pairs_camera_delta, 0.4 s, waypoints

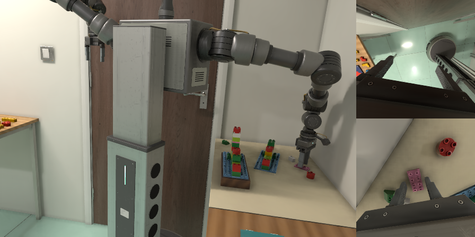R 582 209 1252, -6 97 24, -71 13 -69, 47. L -467 -334 1506, -6 97 24, 84 18 -52, 110. Base. Camera 496, 6 -97 -24

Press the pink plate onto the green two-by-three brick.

R: position x=+0 y=+11 z=+2 rotation rx=+0.1 ry=+0.0 rz=-0.1 | L: position x=+0 y=+0 z=+0 | base forward=+0 left=+0 turn_left=+0.0
